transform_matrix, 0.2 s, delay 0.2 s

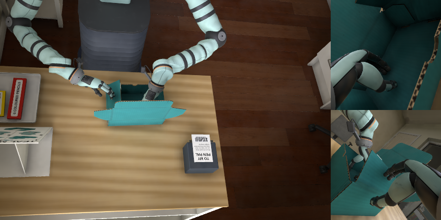R 497 -39 99, 31 56 -77, 38 67 64, 56, tips 13 5 105, 17 74 105, 4 74 105. L 513 122 16, 2 -1 -100, -90 43 -3, 25, tips 13 -21 105, 18 -58 105, 3 -58 105. Base. Camera 1066 -64 1221, -40 21 -89, 7 98 19
right matrix: -0.872 0.375 0.315 0.497 0.490 0.670 0.557 -0.039 -0.002 0.640 -0.768 0.099; gripper: 0.056; thumb: 0.013 0.005 0.105; index: 0.017 0.074 0.105; middle: 0.004 0.074 0.105
left matrix: -0.431 -0.902 0.022 0.513 -0.902 0.431 -0.013 0.122 0.002 -0.025 -1.000 0.016; gripper: 0.025; thumb: 0.013 -0.021 0.105; index: 0.018 -0.058 0.105; middle: 0.003 -0.058 0.105
base: 0.000 0.000 0.000

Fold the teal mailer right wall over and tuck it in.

right matrix: -0.887 0.380 0.262 0.497 0.461 0.732 0.502 -0.018 -0.001 0.566 -0.824 0.081; index: 0.018 0.075 0.104
left matrix: -0.431 -0.902 0.027 0.513 -0.902 0.431 -0.016 0.123 0.003 -0.031 -1.000 0.006; gripper: 0.026; thumb: 0.016 -0.020 0.105
